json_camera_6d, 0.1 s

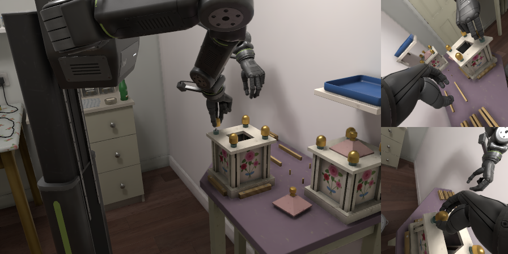R 77 -16 996, 6 92 38, 37 -37 85, 17, tips 12 25 104, 20 55 105, 5 55 105, -8 36 47, -19 35 43. L 204 -114 1140, 6 93 37, -37 -33 87, 25, tips 12 -20 104, 20 -58 105, 5 -58 105, -8 -33 55, -18 -33 50. Base. Camera 555, -6 -93 -37
{"right": {"position": [0.077, -0.016, 0.996], "rotation": [-0.928, -0.087, 0.363, 0.368, -0.370, 0.853], "gripper": 0.017, "thumb": [0.012, 0.025, 0.104], "index": [0.020, 0.055, 0.105], "middle": [0.005, 0.055, 0.105], "ring": [-0.008, 0.036, 0.047], "little": [-0.019, 0.035, 0.043]}, "left": {"position": [0.204, -0.114, 1.140], "rotation": [-0.929, 0.191, -0.317, -0.365, -0.327, 0.872], "gripper": 0.025, "thumb": [0.012, -0.020, 0.104], "index": [0.020, -0.058, 0.105], "middle": [0.005, -0.058, 0.105], "ring": [-0.008, -0.033, 0.055], "little": [-0.018, -0.033, 0.050]}, "base": [0.000, 0.000, 0.000]}

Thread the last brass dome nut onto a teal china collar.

{"right": {"position": [0.076, -0.016, 0.996], "rotation": [-0.928, -0.087, 0.363, 0.368, -0.370, 0.853], "gripper": 0.003, "thumb": [0.013, 0.038, 0.100], "index": [0.019, 0.049, 0.103], "middle": [0.005, 0.049, 0.102], "ring": [-0.008, 0.035, 0.047], "little": [-0.018, 0.035, 0.043]}, "left": {"position": [0.204, -0.114, 1.140], "rotation": [-0.929, 0.191, -0.317, -0.365, -0.327, 0.872], "gripper": 0.025, "thumb": [0.013, -0.020, 0.104], "index": [0.020, -0.058, 0.105], "middle": [0.005, -0.058, 0.105], "ring": [-0.008, -0.033, 0.055], "little": [-0.018, -0.033, 0.050]}, "base": [0.000, 0.000, 0.000]}
